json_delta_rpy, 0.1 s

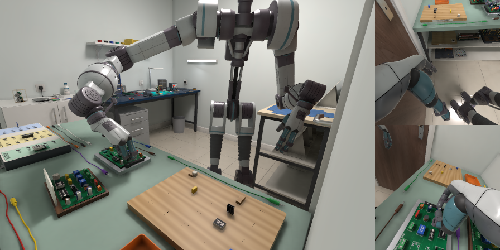R 523 -454 37, -20 18 -96, 61 79 2, 0, tips 25 44 133, 27 72 135, 9 56 78. L 255 187 50, -40 -26 -88, -91 25 34, 119, tips 21 14 152, 30 -130 154, 6 -130 154. Base. Camera 1132 -182 376, -95 -8 -31, -9 100 2

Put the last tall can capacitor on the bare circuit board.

{"right": {"rotation": {"roll": 0.7, "pitch": 0.9, "yaw": 2.0}}}
